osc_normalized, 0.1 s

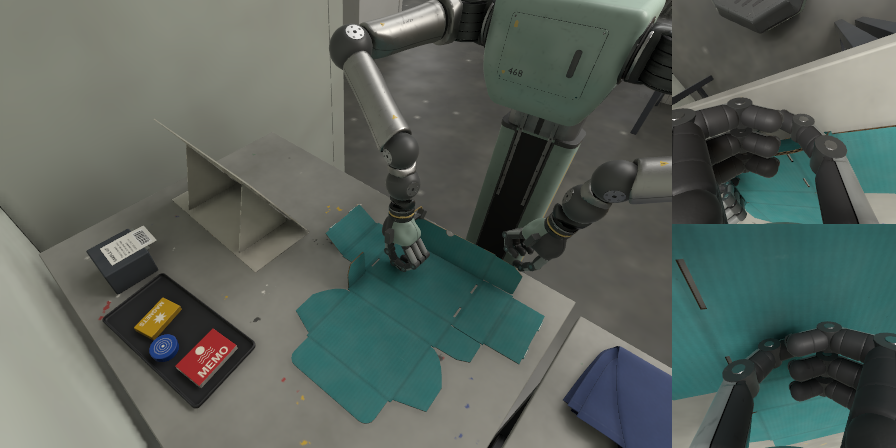R 543 -68 812, 14 16 -98, -3 99 16, 0, tips 0 7 139, 23 11 108, 0 12 109, -23 11 108. L 376 159 849, 0 -26 -97, 48 85 -22, 0, tips 0 0 145, 23 -11 108, 0 -11 108, -23 -11 108. Base. Camera 1096 235 1583, -51 -48 -71, -66 75 -3

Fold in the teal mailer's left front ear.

[0.002, 0.000, -0.007, 0.000, 0.000, 0.000, 1.00, 0.000, 0.008, 0.001, 0.000, 0.000, 0.000, 0.000, 0.000, 0.000, 0.000, 0.000, 0.000, 0.006, -0.009, -0.012, -0.007, -0.010, 0.004, 1.00, 0.000, 0.000, 0.000, 0.000, 0.000, 0.000, 0.000, 0.000, 0.000, 0.000, 0.000, 0.000, 0.000, 0.000, 0.000]
